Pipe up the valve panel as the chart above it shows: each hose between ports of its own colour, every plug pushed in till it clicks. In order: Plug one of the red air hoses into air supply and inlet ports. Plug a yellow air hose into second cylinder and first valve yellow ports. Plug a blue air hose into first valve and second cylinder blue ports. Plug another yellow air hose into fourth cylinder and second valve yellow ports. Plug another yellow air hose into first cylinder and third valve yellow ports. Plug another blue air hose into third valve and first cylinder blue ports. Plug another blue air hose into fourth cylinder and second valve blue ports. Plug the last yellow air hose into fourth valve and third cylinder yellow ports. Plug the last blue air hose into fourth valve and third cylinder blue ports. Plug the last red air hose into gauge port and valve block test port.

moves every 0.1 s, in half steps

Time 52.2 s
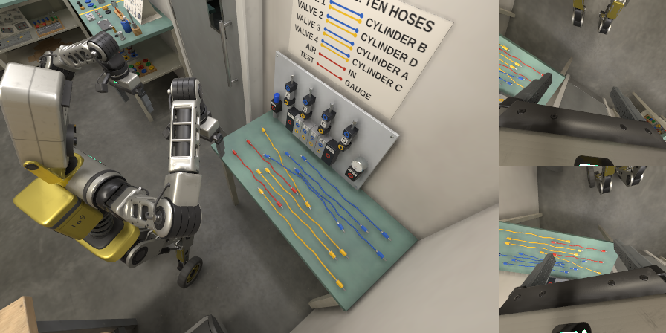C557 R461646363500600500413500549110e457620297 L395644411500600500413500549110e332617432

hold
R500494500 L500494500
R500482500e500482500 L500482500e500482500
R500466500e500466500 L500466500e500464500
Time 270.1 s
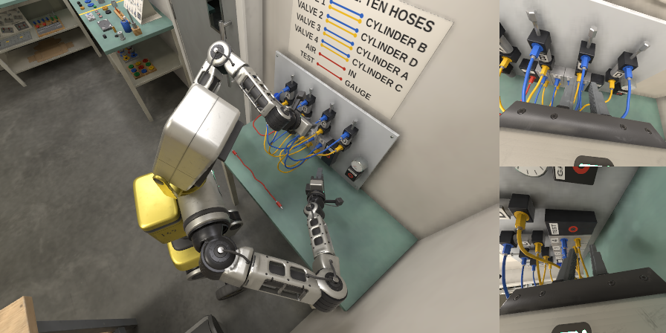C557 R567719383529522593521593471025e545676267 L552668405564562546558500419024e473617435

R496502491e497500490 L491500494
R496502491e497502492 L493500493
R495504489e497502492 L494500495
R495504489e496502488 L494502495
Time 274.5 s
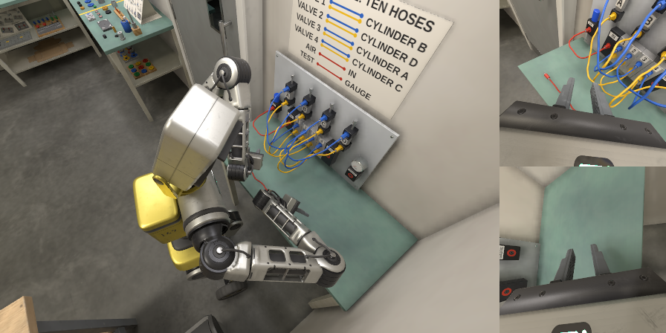C557 R545728333573567488447546429030e547676281 L496693393520557580597500476031e485604396

R482510506486520518500e507470554 L452590529502478499500e561566479
R477508509486524518500e502474558 L450586530500480500500e556572489
R471506511486526518500e497482558 L452582532499480498500e554586513
R467506516487528519500e493488556 L453578534499480498500e548594532
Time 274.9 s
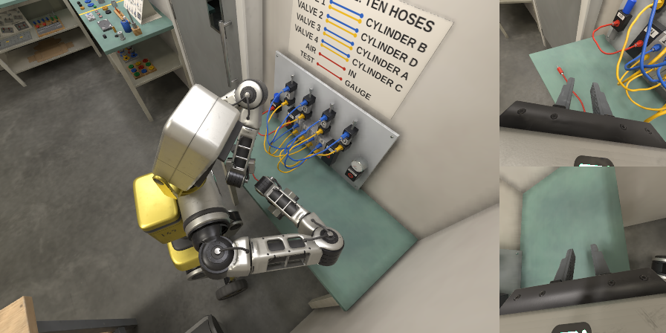C557 R540729335560574468429530436030e547670294 L485712400507557582600499492031e498621394

R460508523490528520500e490492559 L453570541499478498500e534594552
R452510529490528520500e487494561 L453562548497476500500e516574557
R446510538489526523500e481490570 L457554560496474501500e499548564
R443512548491522521500e476486573 L463546568496472501500e485534592
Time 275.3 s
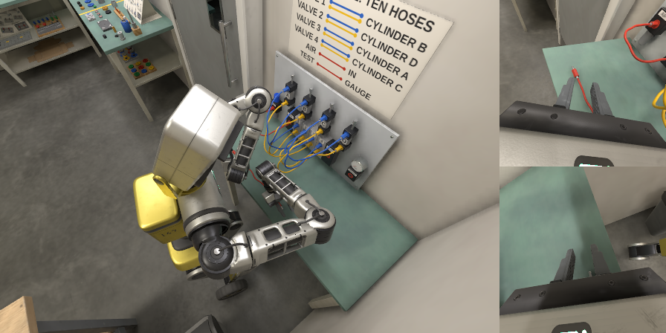C557 R529731342539578451414513451030e544668308 L475725412492558581599498511031e502637406

R450514553492518520500e472484571 L471538573493472500500e457544632
R462516554494514516500e470484565 L478534572493476500500e429556652
R480516548497508512500e473484551 L484530560496480501500e425550622
R496514540499504508500e479486540 L490526544497484500500e441536579
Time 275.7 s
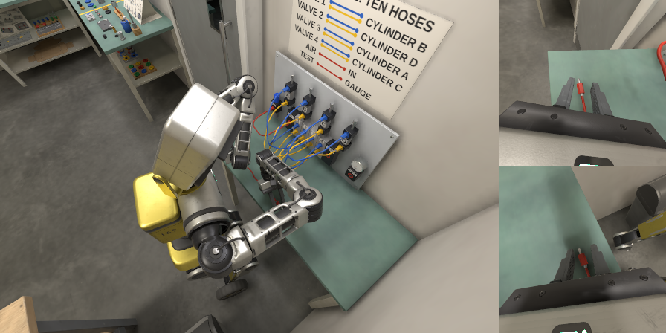C557 R522735353526579445409501459030e538665322 L471733427477561576596500529031e490648434

R506510525e486486525 L496520525497492500500e461528542
R508506514e492488513 L498516511e481520521
Re496492505 L500510503e493512507
R503502500
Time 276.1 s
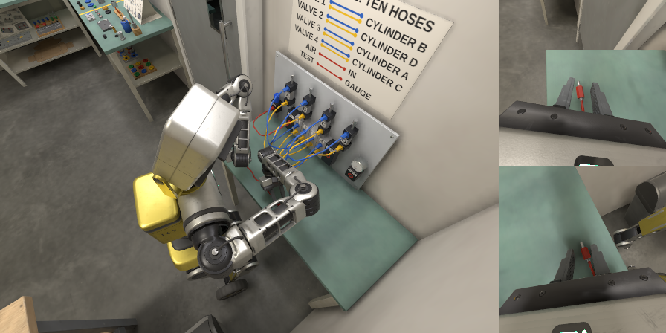C557 R523736356525580445409500459030e535663326 L470736429476562575595500531031e484652441

hold
hold
hold
R497516502 L502514496500496500500
R495530503 L503530493503494500500
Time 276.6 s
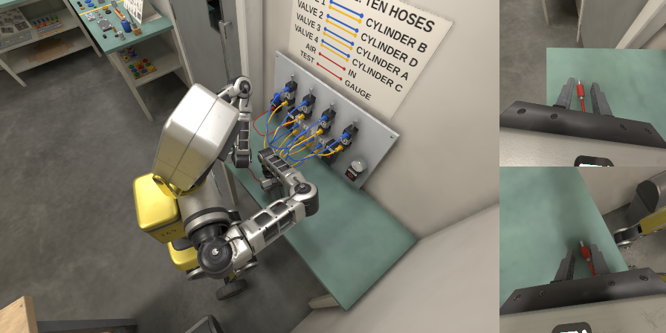C557 R523738356525580445409500459030e535663326 L470738429474562574594500533031e484653441

R495532503 L502532496
R498526501 L502526499
R498518501501500502500 L502518499
R500512500 L499512498
